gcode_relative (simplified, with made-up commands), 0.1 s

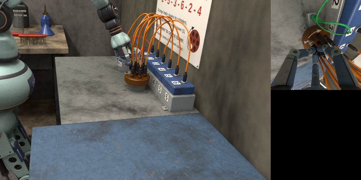R 553 -59 127, 40 -29 -87, 70 -52 49, 9, tips 0 -9 143, 12 5 145, -14 6 145. Base. Camera 192 -1217 552, 30 86 -42, 95 -29 8

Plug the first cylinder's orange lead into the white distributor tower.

G91 G1 X0.3 Y0.3 Z-0.7 A0.0 B0.0 C0.0 S0.0
